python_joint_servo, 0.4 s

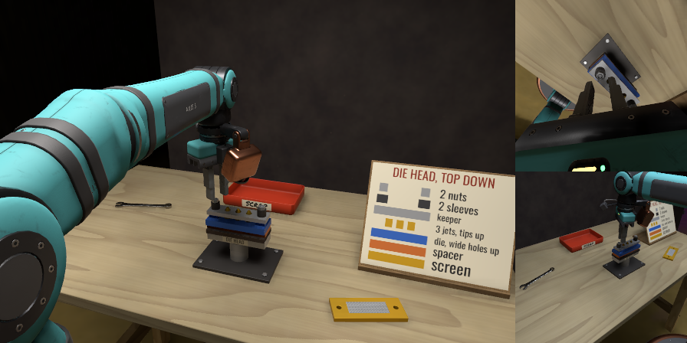R joints 20 -14 106 0 89 125, 485 -152 173, 0 0 -100, 57 -82 0, 26. Base. Camera -254 -149 519, 92 -11 -38, -12 -99 0
arm.servo_j([0.344, -0.244, 1.842, 0.003, 1.545, 2.185])
arm.gripper.move(0.026)
base.move(0.000, 0.000, 0.000)

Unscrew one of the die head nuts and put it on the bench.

arm.servo_j([0.328, -0.236, 1.857, 0.003, 1.523, 2.219])
